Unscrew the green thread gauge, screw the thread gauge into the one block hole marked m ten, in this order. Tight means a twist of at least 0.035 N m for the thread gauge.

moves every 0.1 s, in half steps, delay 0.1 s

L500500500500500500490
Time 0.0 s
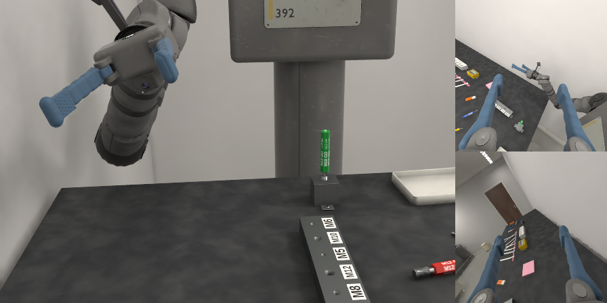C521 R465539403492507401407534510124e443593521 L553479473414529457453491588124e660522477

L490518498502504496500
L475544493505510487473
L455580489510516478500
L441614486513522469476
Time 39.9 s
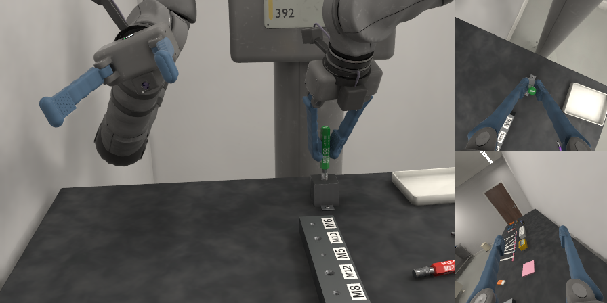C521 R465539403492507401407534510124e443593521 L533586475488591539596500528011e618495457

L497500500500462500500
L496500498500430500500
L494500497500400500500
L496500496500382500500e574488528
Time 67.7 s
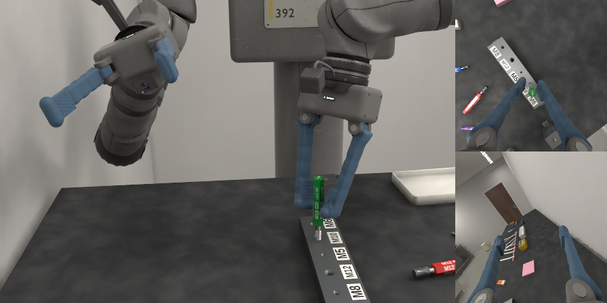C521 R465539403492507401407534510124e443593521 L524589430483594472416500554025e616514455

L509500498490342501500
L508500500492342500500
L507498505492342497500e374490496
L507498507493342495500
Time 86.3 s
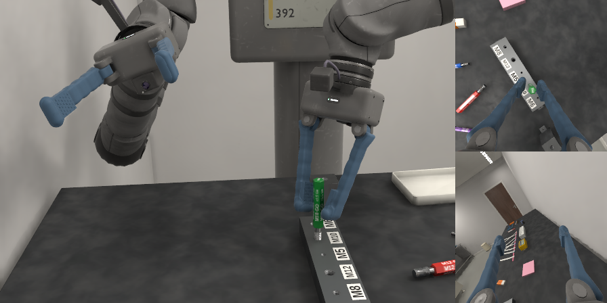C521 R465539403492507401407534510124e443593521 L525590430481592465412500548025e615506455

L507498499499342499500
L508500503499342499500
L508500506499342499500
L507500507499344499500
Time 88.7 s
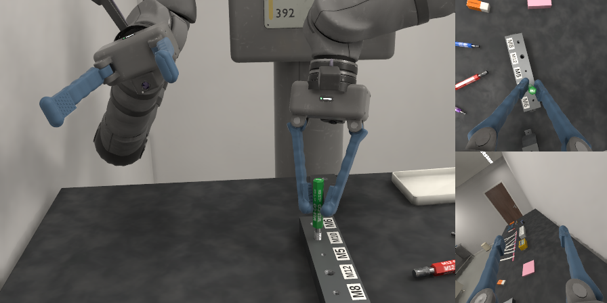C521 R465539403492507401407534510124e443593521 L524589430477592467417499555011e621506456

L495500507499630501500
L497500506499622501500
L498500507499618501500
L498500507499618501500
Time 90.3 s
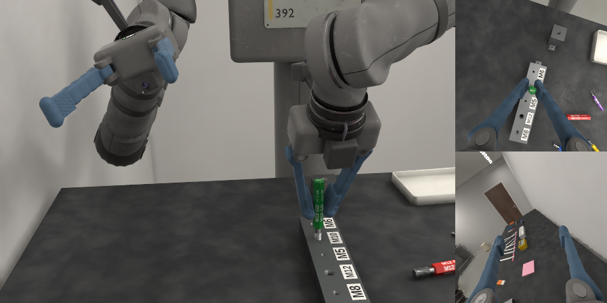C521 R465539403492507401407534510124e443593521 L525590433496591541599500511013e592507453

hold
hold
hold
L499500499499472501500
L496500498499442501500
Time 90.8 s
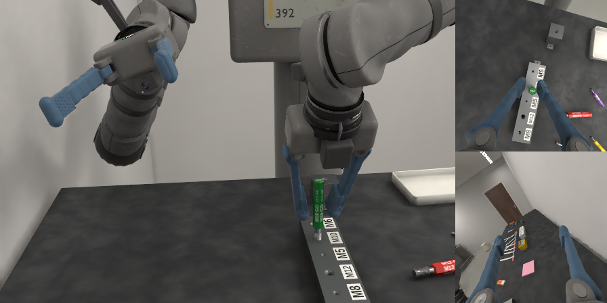C521 R465539403492507401407534510124e443593521 L525590433497591541600500509025e593507453

L497500497500404500500
L494500497500380500500
L494500497500366500500
L493498495501362501500e624502520
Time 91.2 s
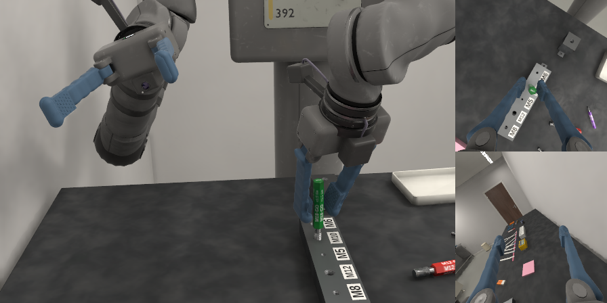C521 R465539403492507401407534510124e443592521 L524590432479592534584499554025e609509454

L495496494500364503500
L495496494500368503500
L497498494500374503500
L499498496501378504500e545484513
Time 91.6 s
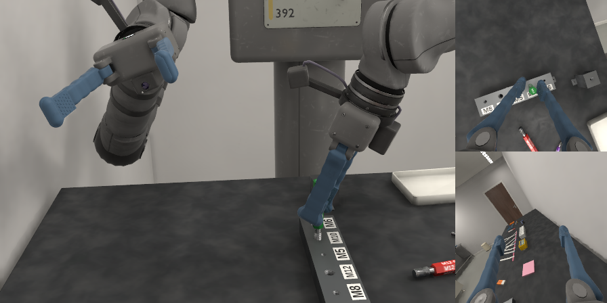C521 R465539403492507401407534510124e443592521 L524590431462592511529501596025e623507457

L499498496501380504500e525484510
L502498496501380504500e506486503
L502500496501376501500
L503500494501372501500
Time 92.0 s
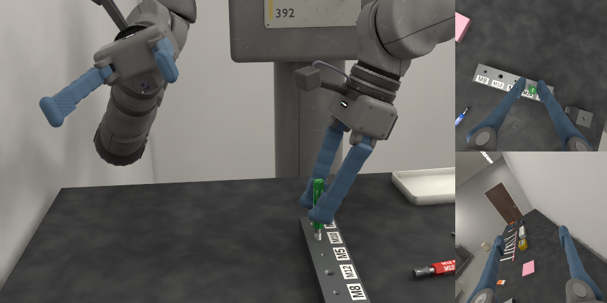C521 R465539403492507401407534510124e443593521 L524590431462592486467500594025e626505458

L502498493500364500500
L505498493499354501500
L505496493497348500500
L507498496497342500500
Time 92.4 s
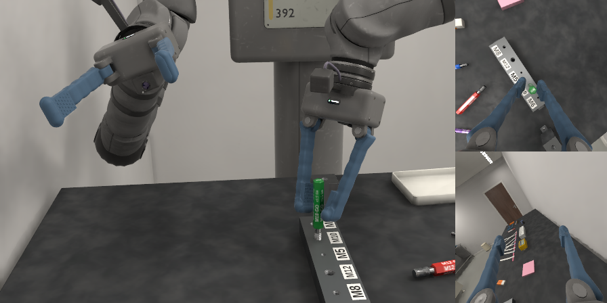C521 R465539403492507401407534510124e443593521 L525590430480592466413499550025e615503455

L509498498497340500500
L508500503499340499500
L507498505499342499500
L507500507500344497500
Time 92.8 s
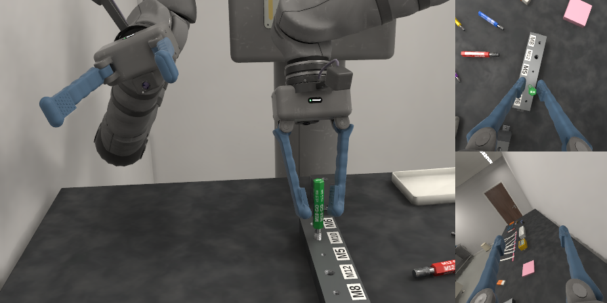C521 R465539403491507401407534510124e443593521 L526590429511592462405499469025e596505453

L505500509500364497500
L504500510500388497475
L501498507499426499500
hold
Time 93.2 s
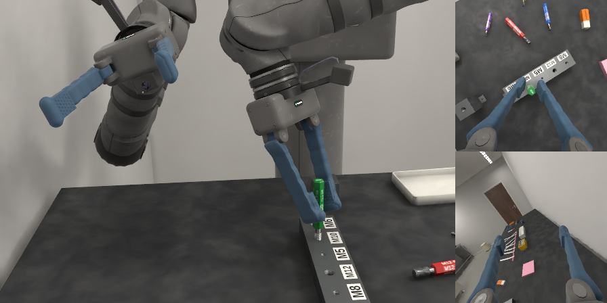C521 R465539403491507401407534510124e443593521 L527590430534592479448500415025e583508454

hold
hold
hold
L500500500500504500500
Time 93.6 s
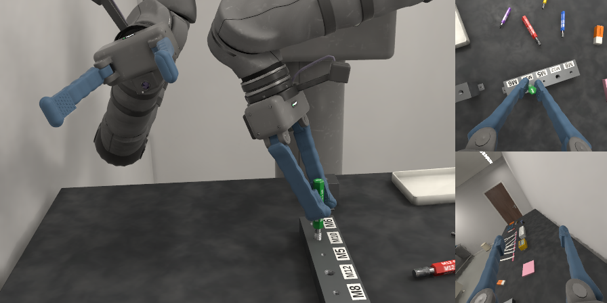C521 R465539403492507401407534510124e443593521 L527590430537591483458500409011e582508454

L499500499500526500500
L499500499500554500500
L496500496500592500500
L496500496501622499500
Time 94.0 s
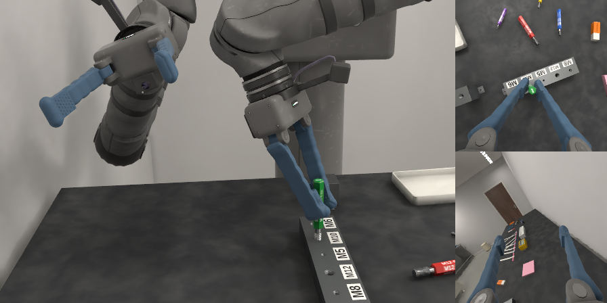C521 R465539403492507401407534510124e443593521 L526590430534591477445499417011e586507454

L493500495501642499500
L493500495501650499500
L492500497501654499500
L492500500500656497500
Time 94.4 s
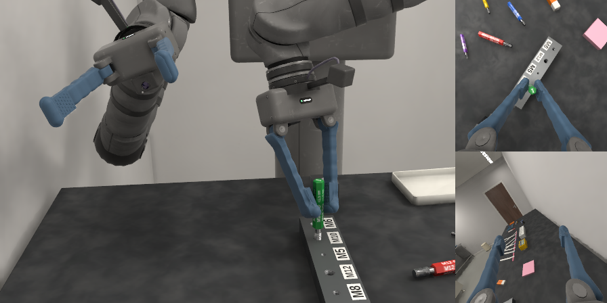C521 R465539403492507401407534510124e443592521 L526590429509591461403499475011e601504453

L491500502499656499500e625498516
L493500504499656499500e615500520
L493500504499648499500e595496521
L494500505499638501500e571492519
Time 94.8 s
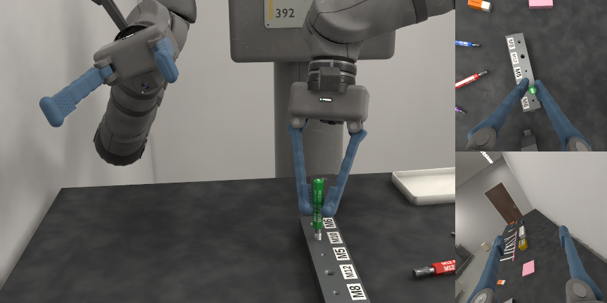C521 R465539403492507401407534510124e443592521 L524590430478592467416500554011e619503456

L495500507499630501500
L497500506499622501500
L498500507499618501500
L498500507499618501500
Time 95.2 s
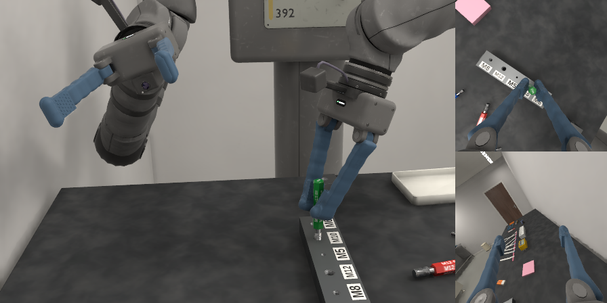C521 R465539403492507401407534510124e443593521 L524590431462592489470499595011e625504458

L500500506499618501500
L501500507497620503500
L503500506499626501500
L503502506500630503500
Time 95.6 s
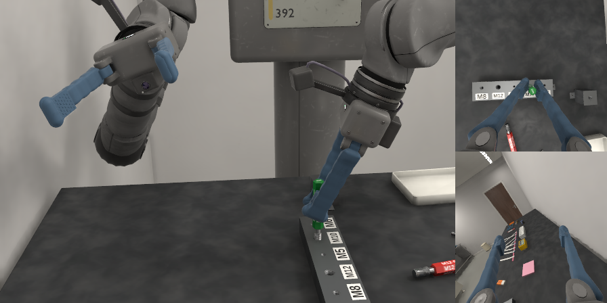C521 R465539403492507401407534510124e443593521 L524590432462592513532499595011e620507456

L505502506500638503500
L505502506500642503500
L506500503500632503500
L506500503499612501514
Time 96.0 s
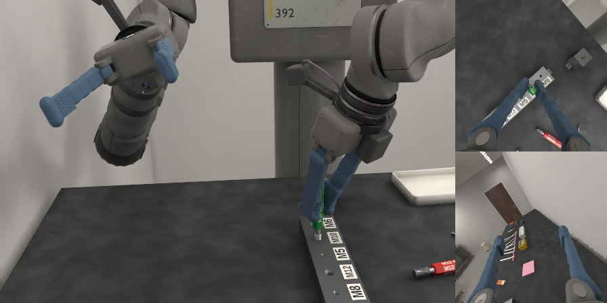C521 R465539403491507401407534510124e443593521 L524590432480591536586499550011e602508453

L504500502499578501500
L503500500499546501500
hold
hold
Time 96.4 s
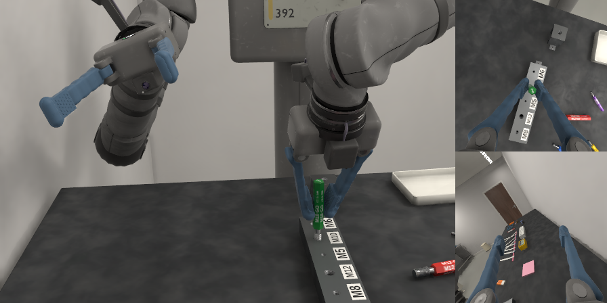C521 R465539403492507401407534510124e443593521 L525590433495591541599500511024e593507453

hold
hold
L499500499499480499500
L496500498499452499500
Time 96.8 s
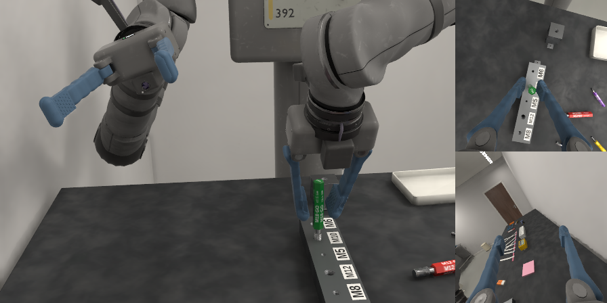C521 R465539403492507401407534510124e443593521 L525590433496591541600500509025e593507453

L496500498500416500500
L496500498500386500500
L494500497501368501500e630508512
L493500495501362501500
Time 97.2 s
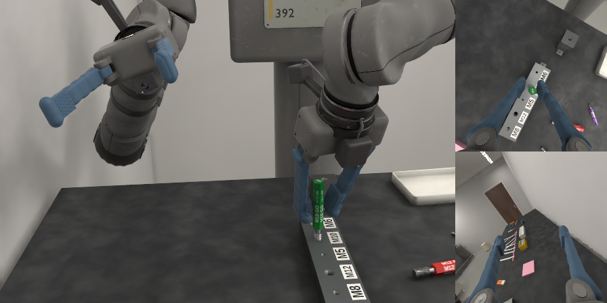C521 R465539403492507401407534510124e443592521 L525590432481592535587500549025e607508453

L495498494501364501500
L495496494500370503500
L496496496500376503500
L497498497501380504500
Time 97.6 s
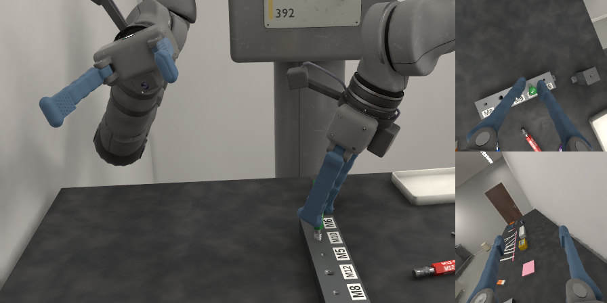C521 R465539403492507401407534510124e443592521 L524590431463592513534500594025e622506456

L499498496501382504500e529476511
L499498496501382504500e511480506
L500498494500380503500
L502498496501376501500
